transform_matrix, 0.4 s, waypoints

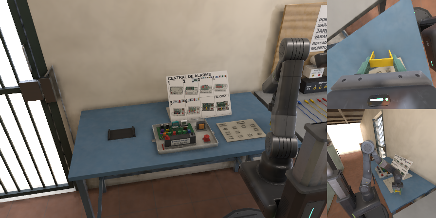R 373 -162 891, 0 0 -100, -91 41 0, 59. Base. Camera -752 668 1771, 84 -12 -53, -17 -99 -3
matrix: -0.412 -0.911 -0.001 0.373 -0.911 0.412 0.000 -0.162 0.000 0.001 -1.000 0.891; gripper: 0.059
base: 0.000 0.000 0.000

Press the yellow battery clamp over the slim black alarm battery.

matrix: -0.374 -0.927 0.001 0.371 -0.927 0.374 -0.002 -0.105 0.002 -0.002 -1.000 0.968; gripper: 0.049
